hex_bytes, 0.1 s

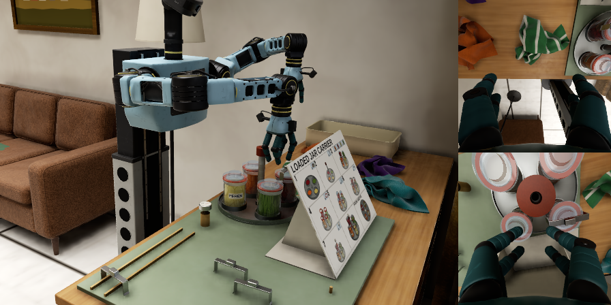R 167 409 1231, 1 100 0, 68 -1 73, 34, tips 18 -25 131, 19 25 131, -19 25 131, -19 -25 131. L 246 302 1586, 0 100 0, -52 0 -86, 112, tips 19 66 131, 19 -66 131, -19 -66 131, -19 66 131. Base. Camera 611, 1 31 95, 100 -3 0

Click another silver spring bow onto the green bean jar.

7DD6CB80A7F97F78C1B2C800800800800800800800800800800800800800800800800800800000800800800800800800800800800800800800800800800
